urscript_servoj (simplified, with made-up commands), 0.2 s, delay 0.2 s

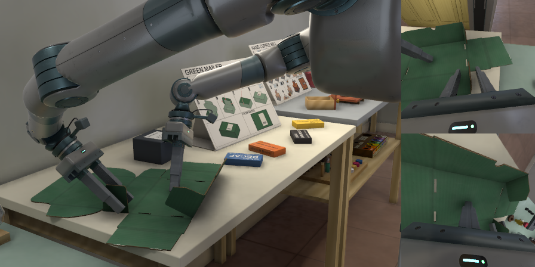R joints 63 15 -90 74 91 -65 20, 567 43 795, -23 37 -90, -49 75 43, 0. L joints 66 26 -98 47 123 -92 47, 562 211 809, -61 -39 -69, -54 84 0, 46. Torso joints 803. Base. Camera -336 817 1278, 69 -67 -27, -70 -72 -2
right: servoj([1.0941, 0.2691, -1.5767, 1.2903, 1.5875, -1.1305, 0.3484])
right: rq_move(255)
left: servoj([1.1500, 0.4534, -1.7109, 0.8188, 2.1400, -1.5974, 0.8181])
left: rq_move(163)
set_torso([0.803])
set_base([0.000, 0.000, 0.0000])

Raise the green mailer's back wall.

right: servoj([1.0776, 0.2608, -1.5881, 1.2689, 1.5751, -1.1209, 0.3392])
left: servoj([1.1499, 0.4495, -1.7101, 0.8110, 2.1412, -1.6008, 0.8153])
left: rq_move(255)
set_torso([0.802])
